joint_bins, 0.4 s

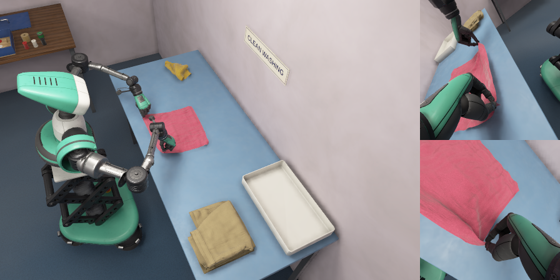R joints 95 52 -89 112 73 -80 58, 471 -144 871, -38 -3 -93, 92 7 -38, 0, tips 13 44 122, 16 54 124, 7 45 63, -10 43 56, -22 42 51. L joints 101 68 -101 114 111 -52 -44, 444 165 871, 0 0 -100, -18 98 0, 0, tips 16 -42 123, 17 -55 124, 6 -45 63, -10 -43 56, -22 -42 51. Torso joints 207. Base. Camera 208 -1248 2320, 28 57 -77, 91 -42 2

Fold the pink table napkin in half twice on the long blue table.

118 135 123 141 122 131 136 0 128 128 128 128 128 128 128 128 128 128 128 128 128 128 128 118 143 121 150 109 143 138 0 128 128 128 128 128 128 128 128 128 128 128 128 128 128 128 128 128 128 128
